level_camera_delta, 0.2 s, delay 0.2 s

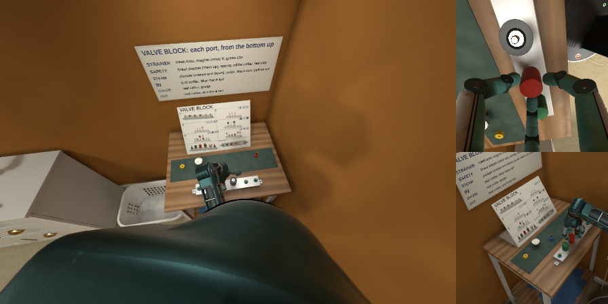R -41 757 302, 1 100 -1, -57 -1 -82, 38, tips 0 -28 152, 23 13 152, -23 13 152. Base. Head 20 57. Camera 844, 0 84 54, 100 0 0

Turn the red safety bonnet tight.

R500499501501433501479t500509497i490494496m511493496 B500500500
